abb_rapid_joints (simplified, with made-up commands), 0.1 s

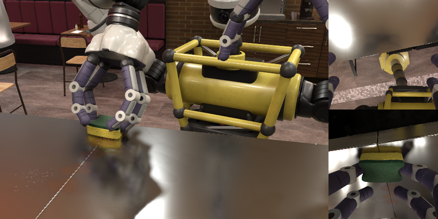R joints 153 28 -120 108 -62 69 153, 654 -156 42, 47 3 -88, -7 100 0, 68, tips 29 -50 235, 29 44 235, -29 37 234, -29 -36 234. L joints 159 25 -120 82 -32 107 -41, 513 223 220, 0 0 -100, 0 -100 0, 202, tips 29 117 235, 29 -117 235, -29 -117 235, -29 117 235. Torso joints 547. Camera 1278 311 395, -83 -40 -39, -44 90 0
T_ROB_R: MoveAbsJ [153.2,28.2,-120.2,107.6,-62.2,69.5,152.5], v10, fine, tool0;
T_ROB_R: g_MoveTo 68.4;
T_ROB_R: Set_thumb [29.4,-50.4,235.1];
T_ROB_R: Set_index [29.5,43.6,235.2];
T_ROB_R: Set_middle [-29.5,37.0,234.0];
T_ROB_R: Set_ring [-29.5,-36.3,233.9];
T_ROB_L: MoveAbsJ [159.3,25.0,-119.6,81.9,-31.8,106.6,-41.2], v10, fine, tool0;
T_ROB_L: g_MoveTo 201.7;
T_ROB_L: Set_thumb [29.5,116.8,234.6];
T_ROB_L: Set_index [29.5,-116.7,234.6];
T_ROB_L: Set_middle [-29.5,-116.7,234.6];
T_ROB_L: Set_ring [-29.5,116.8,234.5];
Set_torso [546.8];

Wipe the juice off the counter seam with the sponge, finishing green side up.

T_ROB_R: MoveAbsJ [153.2,28.0,-120.0,106.9,-62.0,69.8,152.2], v30, fine, tool0;
T_ROB_R: g_MoveTo 102.6;
T_ROB_R: Set_thumb [29.4,-73.4,235.1];
T_ROB_R: Set_index [29.5,70.6,236.1];
T_ROB_R: Set_middle [-29.5,70.0,236.0];
T_ROB_R: Set_ring [-29.5,-70.3,235.9];
